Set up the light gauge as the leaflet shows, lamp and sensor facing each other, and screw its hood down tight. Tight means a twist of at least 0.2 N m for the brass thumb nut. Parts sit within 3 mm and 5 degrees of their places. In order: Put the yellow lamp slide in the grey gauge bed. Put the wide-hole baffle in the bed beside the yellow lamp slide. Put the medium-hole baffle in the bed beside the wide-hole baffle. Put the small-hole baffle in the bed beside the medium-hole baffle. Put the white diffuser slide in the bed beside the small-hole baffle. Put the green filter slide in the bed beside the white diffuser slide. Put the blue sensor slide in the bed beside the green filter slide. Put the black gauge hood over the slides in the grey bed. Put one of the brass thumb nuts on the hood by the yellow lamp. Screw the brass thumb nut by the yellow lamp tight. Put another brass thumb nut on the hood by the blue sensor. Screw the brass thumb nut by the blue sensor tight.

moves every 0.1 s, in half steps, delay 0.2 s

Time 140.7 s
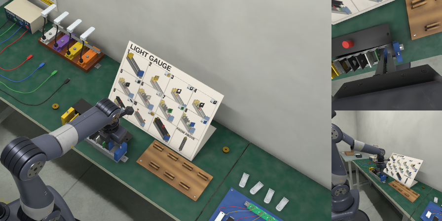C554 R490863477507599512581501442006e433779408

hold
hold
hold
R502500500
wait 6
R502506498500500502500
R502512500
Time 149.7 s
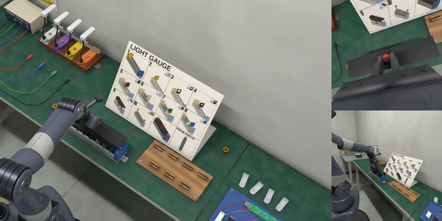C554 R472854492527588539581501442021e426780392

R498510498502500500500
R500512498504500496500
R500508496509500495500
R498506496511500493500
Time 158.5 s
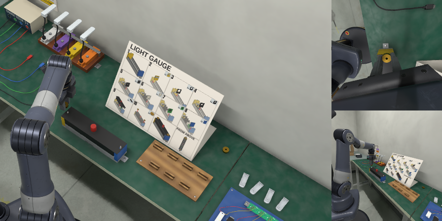C554 R443857509499600501533499594024e434781426

R502502498500500500500
hold
hold
hold
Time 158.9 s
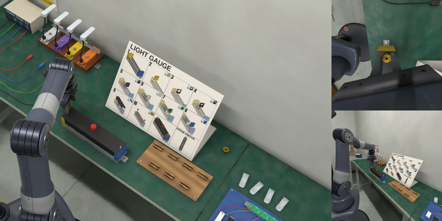C554 R444859508500600500531500595024e434781426

R500504498
R500510498502500500500
R500512498
R500510498
R500508498
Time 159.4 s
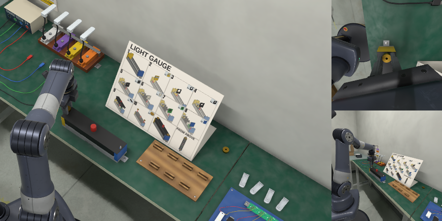C554 R444860508500600501531499595024e434781426

R500508498
hold
hold
R502502498500544500500
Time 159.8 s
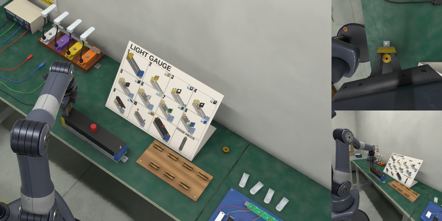C554 R444862508499600501531499595024e434781426

R502502498500588500500
R502502498500604500500
R502502498500606500500
R502502498500606500500
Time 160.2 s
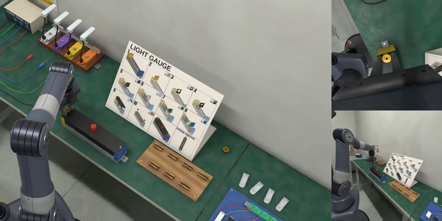C554 R444862508500600501566499575024e434781426

R502502500502606500500
R502502500502606502500
R502502500502606502500
R502502500500606500500
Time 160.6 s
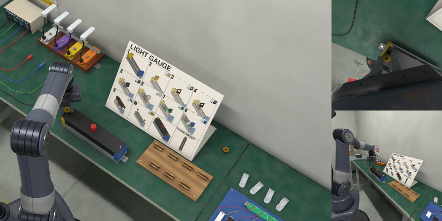C554 R444862508500600501600500506024e434781426

R502500498500604500500
R502500498502606502500
R502500498502606500500
R502500498502606500500
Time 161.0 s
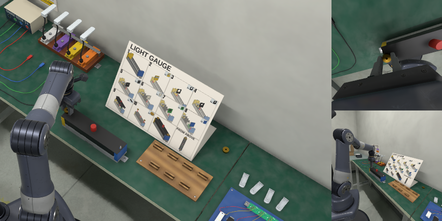C554 R444862508500600501568501427024e434781426

R502500498502606502500
R502500498500604502500
R502500498500604500500
R502500498500606500500
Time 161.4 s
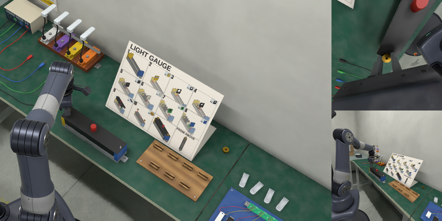C554 R444862508499600501506501400024e434781426

R502500498502606500500
R502500498502604500500
R502500498500604502500
R502500498500604502500
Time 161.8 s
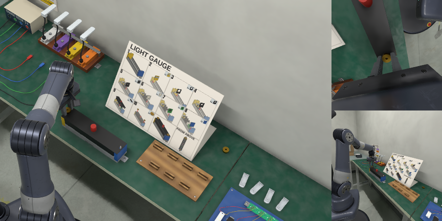C554 R444862508500600501433500426024e434781426

R502500498500598500500
R502500498500560500500
R502500498500522500500
hold
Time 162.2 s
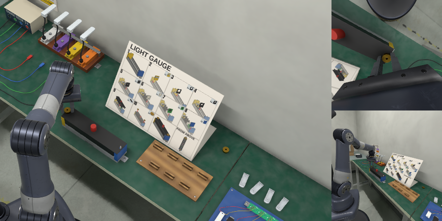C554 R444862508499600501401499488024e434781426

hold
R502500498500498500510
hold
hold
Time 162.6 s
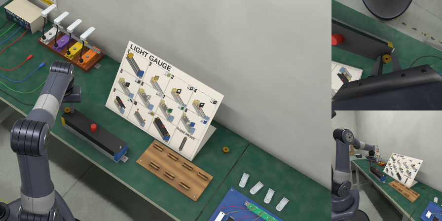C554 R444862508499600501400499492025e434781426

hold
R500498498500492500500
R500498498500454500500
R500498498500414498500
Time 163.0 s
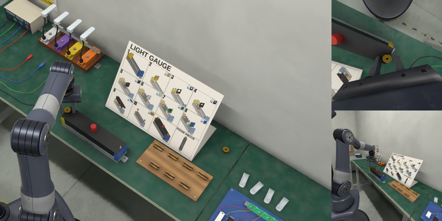C554 R444862508499600501401499490034e434781426

R500500498500394498500
R500500498500390500500
R502500498500390500500
R502498498500390500500
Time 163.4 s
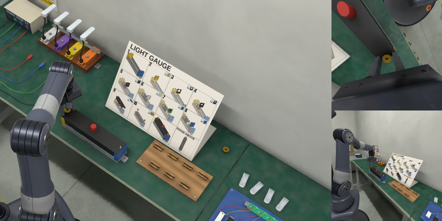C554 R444863508500600501432500427034e434781426

R500498498500390500500
R500498498500390500500
R500500498500390498500
R500500498500392498500
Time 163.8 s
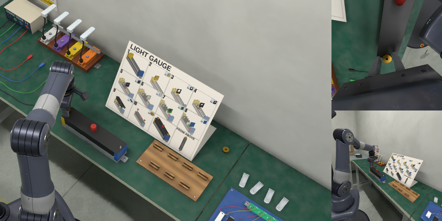C554 R444862508499600501508501400034e434781426

R500498498500390500500
R502498498500390500500
R502498498500392498500
R500500498500390498500
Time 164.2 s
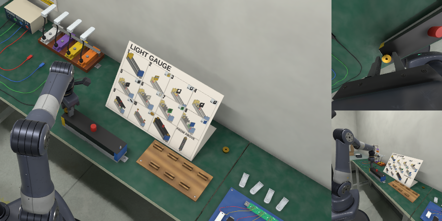C554 R444862508499600501578501438034e434781426

R500500500498390498500
R500498500498390498500
R500498498500390500500
R500500496500390500500
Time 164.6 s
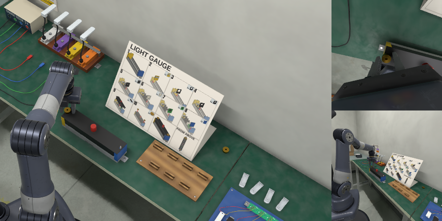C554 R444862508500600501600500505034e434781426

R502500498500390498500
R500498498500390498500
R500498498500392500500
R500498498500390500500
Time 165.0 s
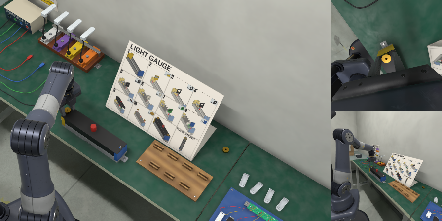C554 R444862508500600501556499583034e434781426

R502500498500390498500
R500500498500390498500
R500498498500390498500
R500498500500392500500
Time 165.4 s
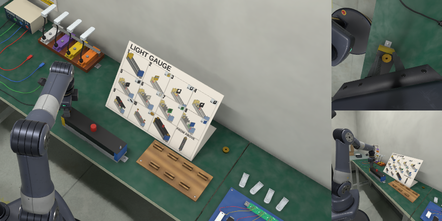C554 R444863508500600501488499599034e434781426

R500498498500390500500
R502500498500398498500
R502500498500436498500
R500500498500476500500
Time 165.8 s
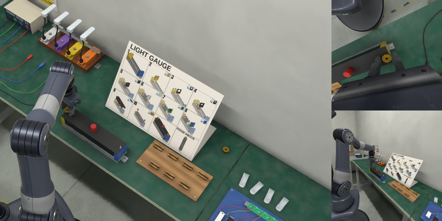C554 R444862508500600501414499552034e434781426

hold
R500498498
R500498498500502500466
hold
hold
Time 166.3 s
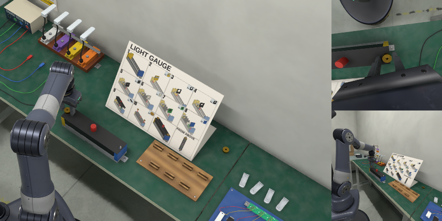C554 R444862508499600501409499542034e434781426

hold
R502498498500508500500
R502500498500546500500
R502500498500586500500
